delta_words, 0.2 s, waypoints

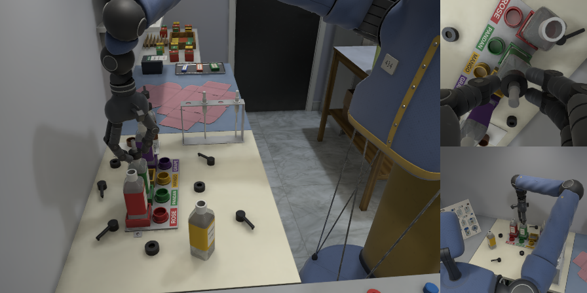R -234 521 765, 1 100 1, -82 2 -57, 32, tips 0 -29 177, 15 25 178, -15 27 178. Base. Camera 710, 0 55 83, 100 0 0

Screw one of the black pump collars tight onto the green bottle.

R right 1 up 1 ccw 26 open 1t500500500i500502500m500501500 B500500500
